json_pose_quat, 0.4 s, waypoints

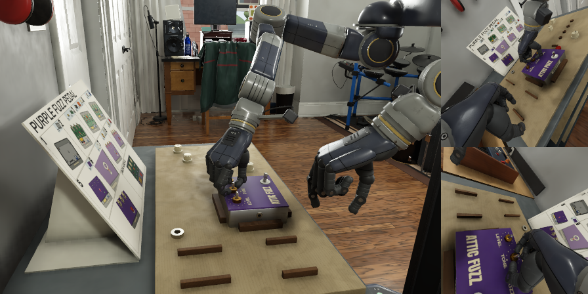R 524 21 55, -2 -2 -100, 73 68 -3, 10, tips 17 29 106, 18 65 108, 7 44 74, -9 40 66, -21 39 60. L 397 226 131, 2 -1 -100, -91 42 -2, 28, tips 15 -17 124, 15 -76 125, 6 -43 74, -10 -40 66, -21 -39 59. Base. Camera 669 680 405, -17 -93 -34, -99 17 1
{"right": {"position": [0.524, 0.021, 0.055], "rotation": [0.003, -0.400, -0.917, 0.014], "gripper": 0.010, "thumb": [0.017, 0.029, 0.106], "index": [0.018, 0.065, 0.108], "middle": [0.007, 0.044, 0.074], "ring": [-0.009, 0.040, 0.066], "little": [-0.021, 0.039, 0.060]}, "left": {"position": [0.397, 0.226, 0.131], "rotation": [0.005, -0.541, 0.841, -0.010], "gripper": 0.028, "thumb": [0.015, -0.017, 0.124], "index": [0.015, -0.076, 0.125], "middle": [0.006, -0.043, 0.074], "ring": [-0.010, -0.040, 0.066], "little": [-0.021, -0.039, 0.059]}, "base": [0.000, 0.000, 0.000]}

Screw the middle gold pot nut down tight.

{"right": {"position": [0.524, 0.021, 0.054], "rotation": [0.005, -0.524, -0.852, 0.012], "gripper": 0.002, "thumb": [0.018, 0.036, 0.104], "index": [0.019, 0.057, 0.105]}, "left": {"gripper": 0.027, "thumb": [0.015, -0.018, 0.124], "middle": [0.006, -0.043, 0.075]}}
